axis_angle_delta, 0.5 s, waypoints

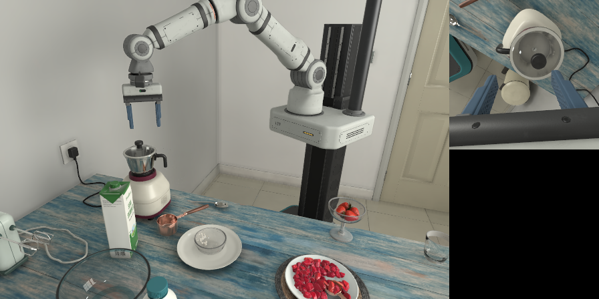R 740 -86 303, 1 -1 -100, 94 -34 1, 70. Camera 1085 751 586, -57 -72 -39, -79 62 1

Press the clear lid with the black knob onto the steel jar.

position: -4.5 0.5 2.2; rotation: -0.04 1.00 0.03 0.1
